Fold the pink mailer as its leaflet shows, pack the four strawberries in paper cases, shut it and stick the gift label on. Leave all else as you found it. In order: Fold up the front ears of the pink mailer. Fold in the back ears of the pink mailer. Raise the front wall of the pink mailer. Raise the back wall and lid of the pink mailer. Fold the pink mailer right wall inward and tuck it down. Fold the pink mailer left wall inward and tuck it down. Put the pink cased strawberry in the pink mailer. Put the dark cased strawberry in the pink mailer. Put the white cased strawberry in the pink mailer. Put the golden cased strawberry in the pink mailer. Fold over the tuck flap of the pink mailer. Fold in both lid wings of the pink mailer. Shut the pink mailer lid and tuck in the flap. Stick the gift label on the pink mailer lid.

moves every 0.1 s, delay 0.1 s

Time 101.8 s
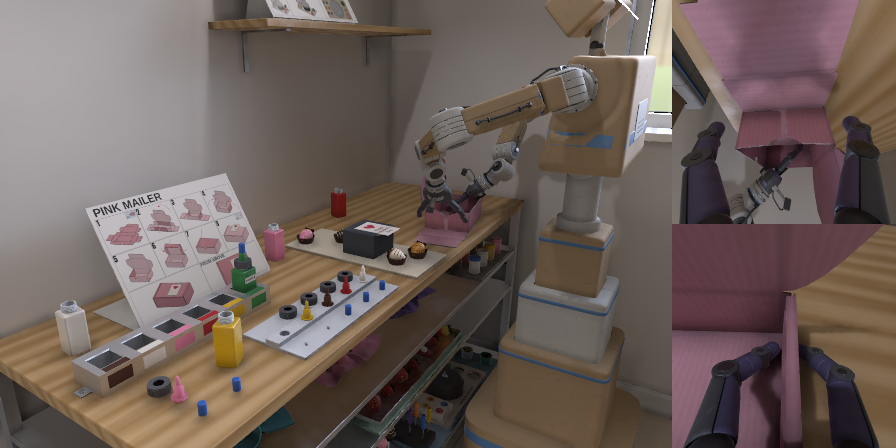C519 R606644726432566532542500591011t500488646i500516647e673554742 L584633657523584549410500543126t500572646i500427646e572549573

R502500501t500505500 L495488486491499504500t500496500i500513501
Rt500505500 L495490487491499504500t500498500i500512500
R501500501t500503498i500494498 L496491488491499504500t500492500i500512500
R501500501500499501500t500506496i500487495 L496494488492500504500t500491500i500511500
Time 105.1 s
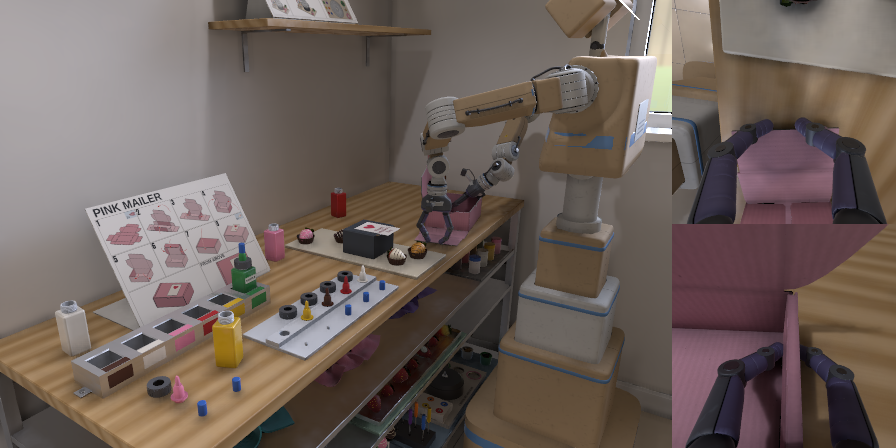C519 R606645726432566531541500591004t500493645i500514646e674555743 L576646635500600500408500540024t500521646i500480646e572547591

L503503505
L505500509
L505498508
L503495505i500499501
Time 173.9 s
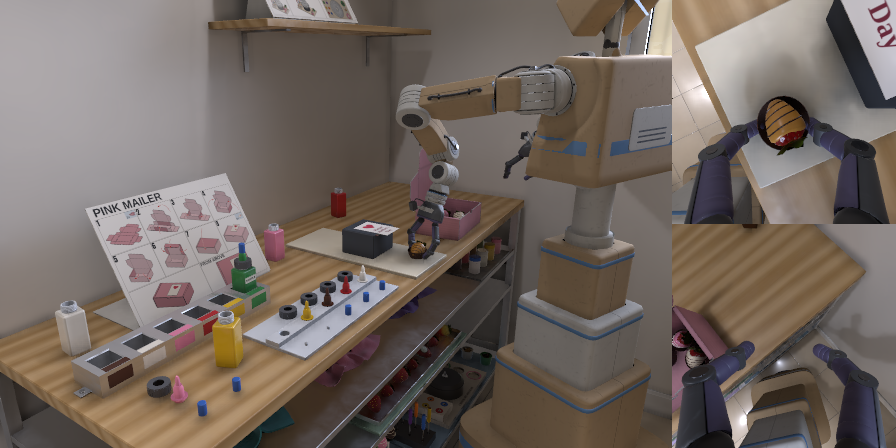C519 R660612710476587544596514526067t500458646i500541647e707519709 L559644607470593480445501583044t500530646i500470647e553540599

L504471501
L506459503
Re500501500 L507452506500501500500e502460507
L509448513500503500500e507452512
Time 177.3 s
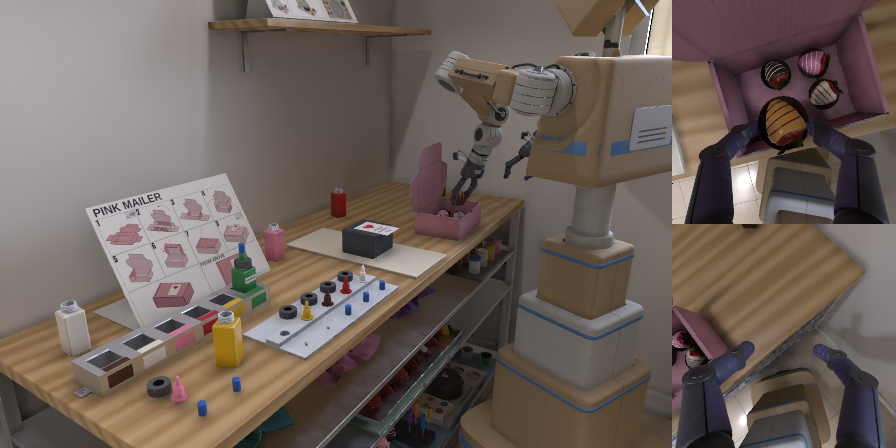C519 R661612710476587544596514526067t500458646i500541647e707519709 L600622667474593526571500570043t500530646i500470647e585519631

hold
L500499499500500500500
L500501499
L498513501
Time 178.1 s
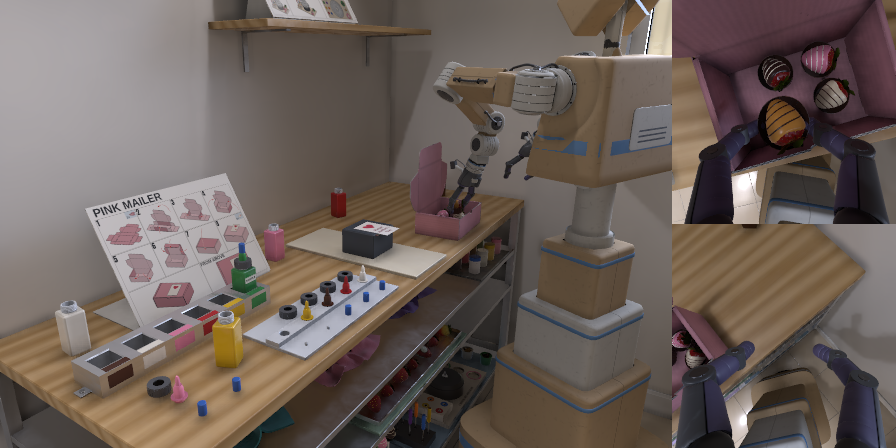C519 R661612710476587544596514525067t500458646i500541647e707519709 L598633669474593525571501570043t500530646i500470647e583531631

L498523502e497528496
L498518501
L499515500
L500511499
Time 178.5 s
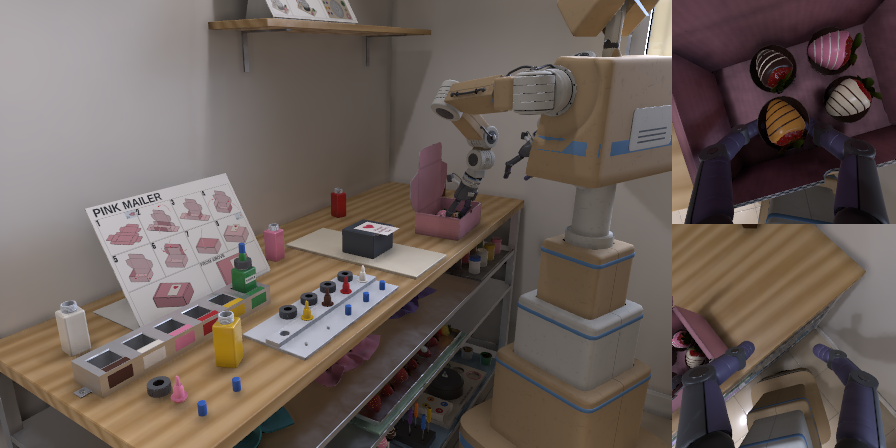C519 R661612710476587544596514526067t500458646i500541647e707519709 L597642670474593525571501570043t500530646i500470647e583540630

L501510499e499512497
L500505499
hold
hold
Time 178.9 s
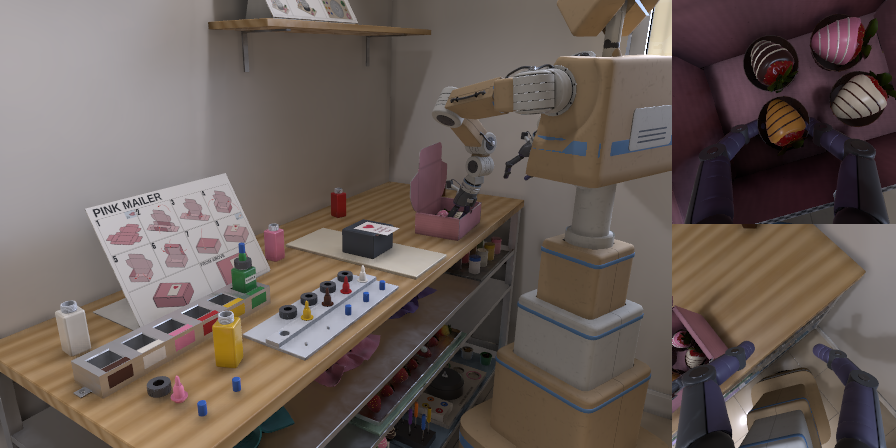C519 R661612710476587544596514526067t500458646i500541647e707519709 L597646670474593526572501570043t500530646i500470646e583543629

Lt500498500i500503500
Lt500499500i500500501
Lt500502500i500498500
Lt500504500i500496500
Lt500510500i500489500
Lt500511500i500488500
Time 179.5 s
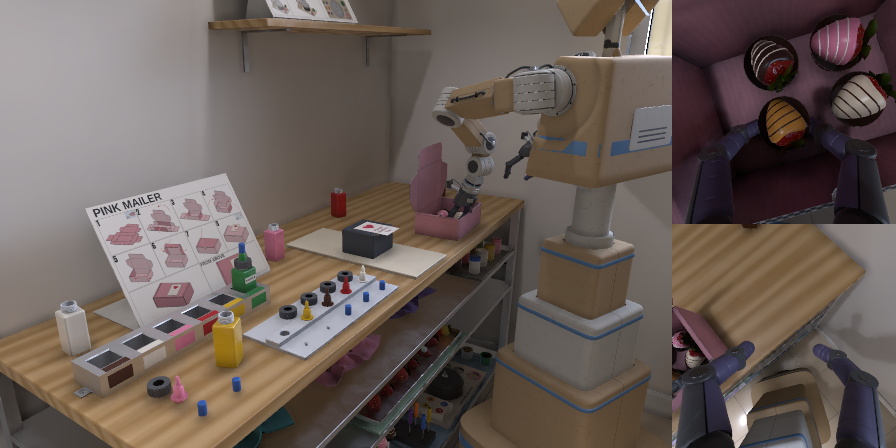C519 R661612710476587544596514526067t500458646i500541647e707519709 L597646670474593526572501570048t500533646i500469646e583543629

Lt500510500i500488500
Lt500502500i500491500
Li500493500
hold
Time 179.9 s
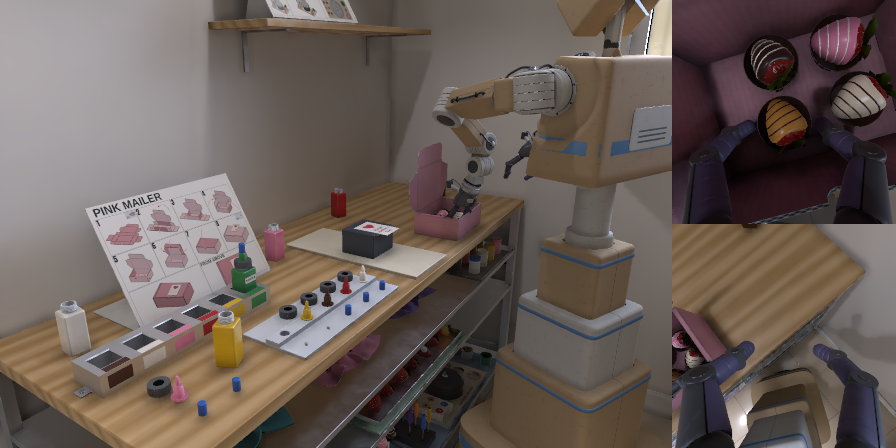C519 R661612710476587544596514526067t500458646i500541647e707519709 L597646670474593526572501570069t500543646i500457646e583543629

Li500497500
Lt500498500i500501500
L500495499t500491499i500513499
L500488499t500484498i500524497
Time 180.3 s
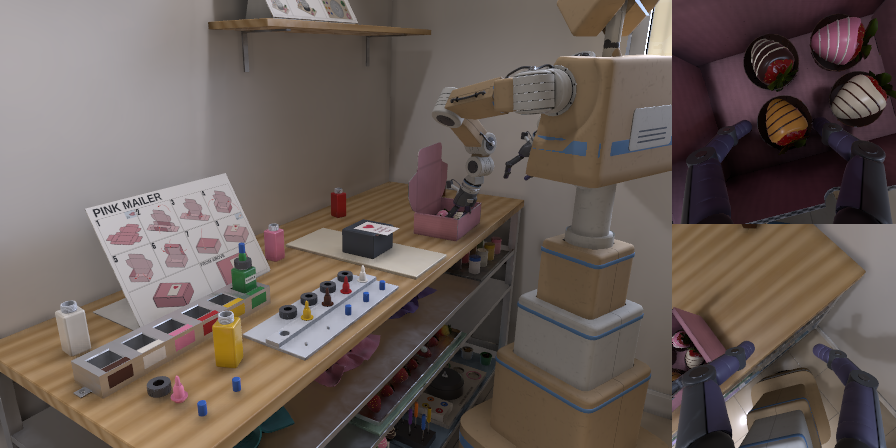C519 R661612710476587544596514526067t500458646i500541647e707519709 L597646670474593526572500570065t500539646i500458646e583543629

L501477498t500484497i500527495
L503468496t500508501i500494501
L505460494500499500500t500510501i500490502
L506455491t500511501i500488502
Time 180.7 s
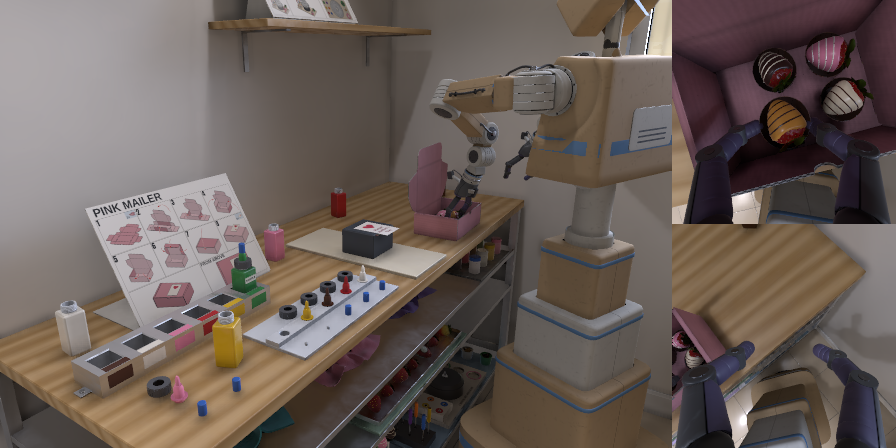C519 R661612710476587544596514526067t500458646i500541647e707519709 L598634669475593526571500570058t500539646i500464646e580534629

L502457488500497499500t500504500i500494500
L495467487501493496500t500499500i500499500
L488477486502489493500
L484482484503486492500i500501500
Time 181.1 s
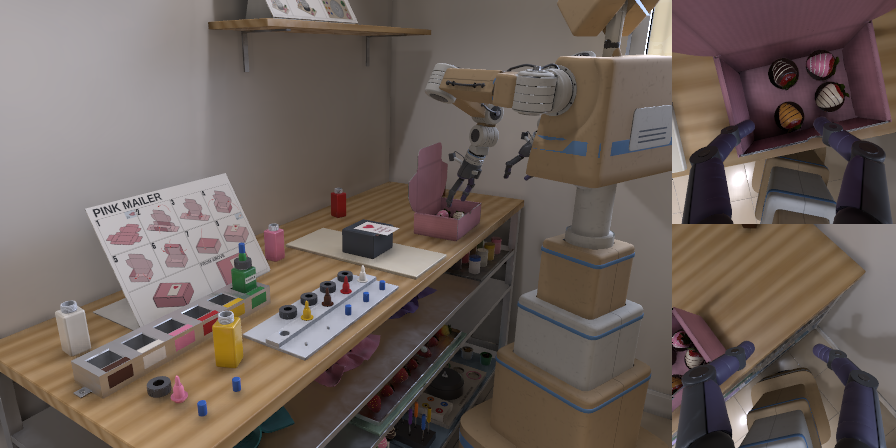C519 R661612710475587544596514526067t500458646i500541647e707519709 L596620664477594526565495576066t500542646i500458647e574525625

L482485483503485491500
L481486483502484491500
L481487484502485491500
L481487484503485491500i500501500
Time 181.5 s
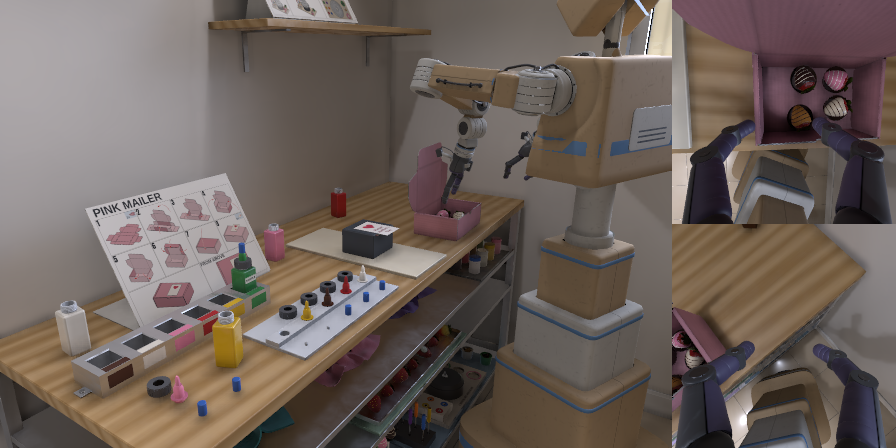C519 R660612710476587544596514526067t500458646i500541647e707519709 L589614658484595525545484588066t500541646i500459647e562522614

L480486483503485491500
L481486483503485491500
L485489486502488493500
L493494493
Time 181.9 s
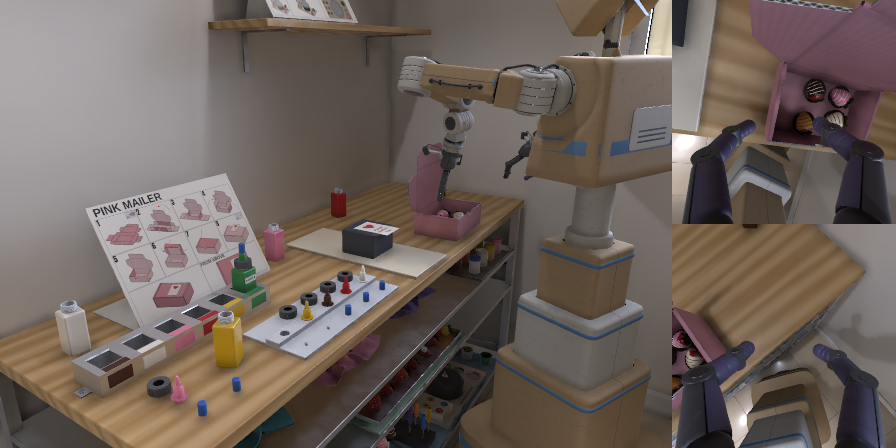C519 R660612710476587544596514526067t500458646i500541647e707519709 L581610651490596527524476594065t500541646i500459647e553520599

hold
L502498500500500500500
hold
L501499499
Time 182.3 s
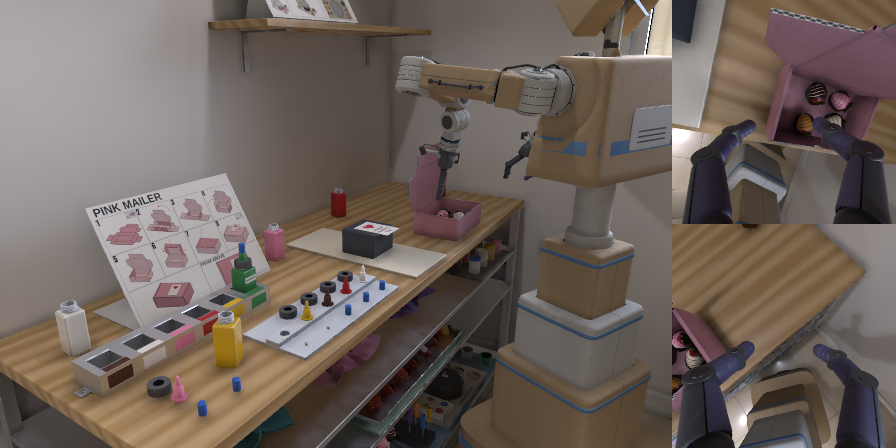C519 R660612710476587544596514525067t500458646i500541647e707519709 L581609651491596527523476594065t500541646i500459647e552520598

B501499504
B504495515
B507490530
B511485545
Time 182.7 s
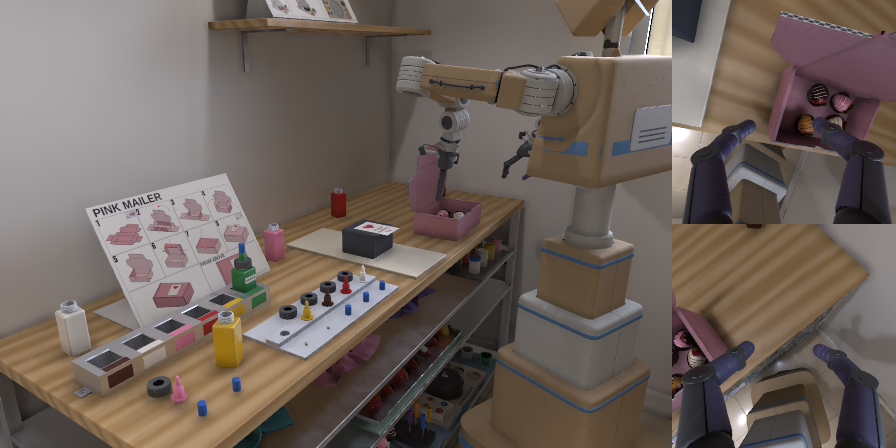C519 R657612711474586543595514530067t500458646i500541647e703519713 L579609649490596527519476595065t500541646i500459647e554520596

B515481558
B518478567
B519477572
B520475575
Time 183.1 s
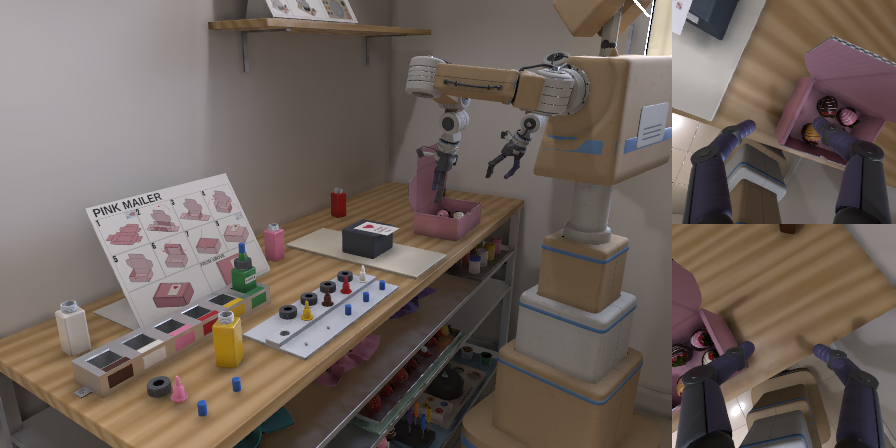C519 R640612716466587537587514546067t500458646i500541647e685519726 L575609640485596524501476597065t500541646i500459647e560520583

B518477571
B517479565
B514482556
B511486542
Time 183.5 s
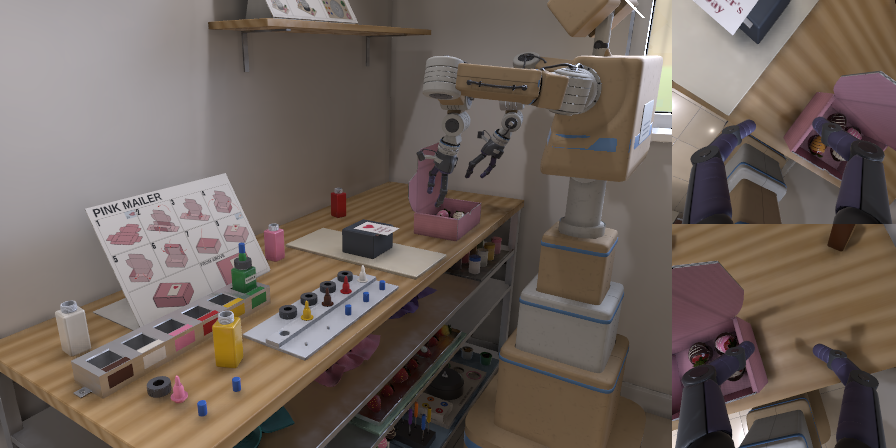C519 R622612717460587530577514562067t500458646i500541647e665519735 L573609631481596521483476596065t500541646i500459647e568520572

B507491527
L501498499 B503496512
hold
hold
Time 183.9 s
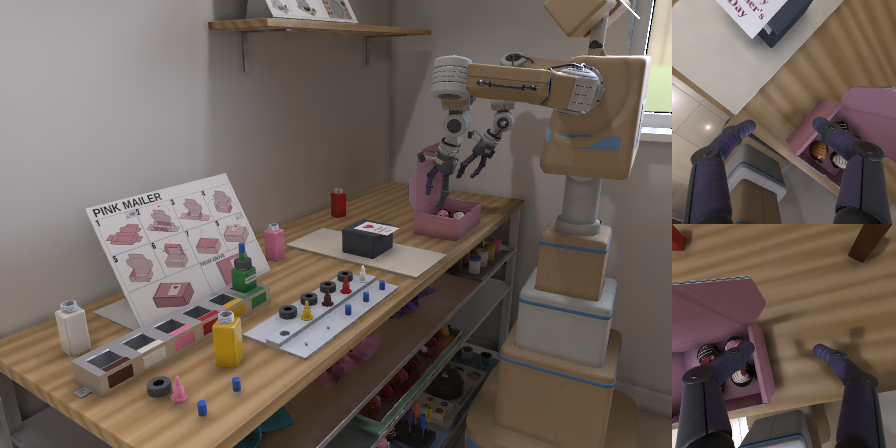C519 R617612717459587528574514566067t500458646i500541647e659519737 L572609628480596520478476595065t500541646i500459647e571520569

hold
hold
hold
hold
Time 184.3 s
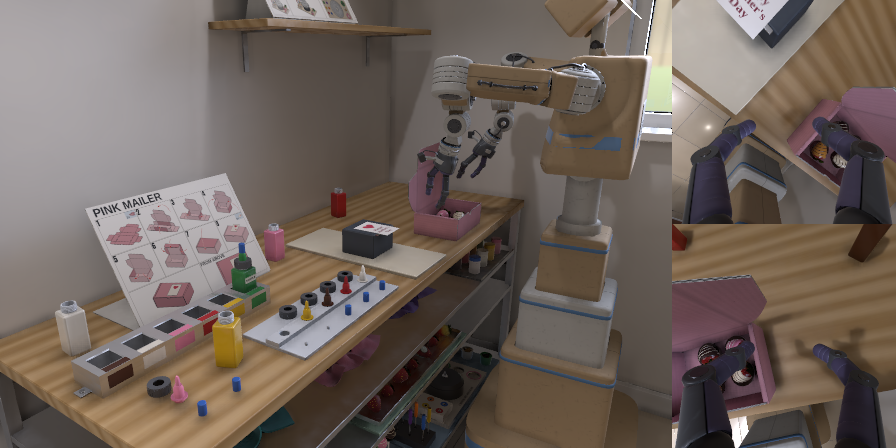C519 R617612717459587528574514566067t500458646i500541647e659519737 L572609628480596520478476595065t500541646i500459647e571520569

R502499499499501500500t500501500i500499500 L502497501t500499500i500501500
R502501493496506500500t500512500i500488500 L504488508503496498500t500488500i500512500
R503503488493512500500 L506479517505493497500
R503504485491515499500t500512500i500488500 L507475521506491496500t500488500i500512500
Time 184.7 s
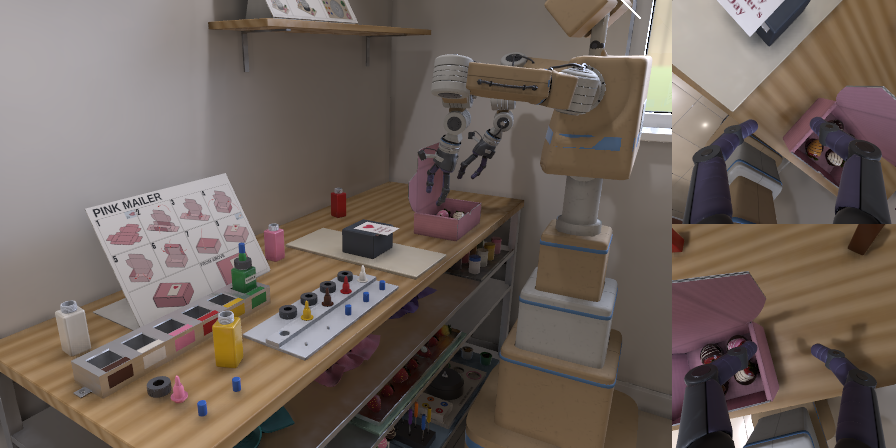C519 R618613715461588527579517558050t500467646i500534647e658520736 L573605632481596522473473592048t500532646i500467647e571518570

R503504485490516499500t500512500i500488500 L508474522506490495500t500492500i500509500
R504504485490516499500t500504499i500493499e495499493 L509474521507490495500t500490497i500514496
R504504485490516499500t500515496i500478493e495497493 L508474521507491496500t500495500i500505500
R503504485490516499500t500504499i500494498e497499496 L508474521507491496500t500490497i500514496
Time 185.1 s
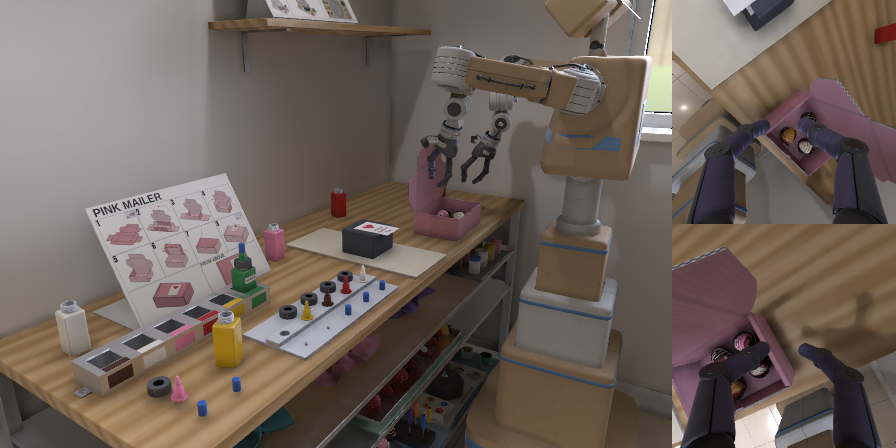C519 R619615708468592522591522536026t500478645i500520645e656520733 L576595641483594529459467585025t500521645i500480645e572513573

R503504485490515500500t500514496i500482494e498504498 L508473522506491495500t500482493i500525489
R504505485490515499500t500496502i500507503 L508476522506491495500t500502501i500498501
R504504485490516499500i500508504 L507476524507491496500
R504504485490516499500 L506479525507490496500
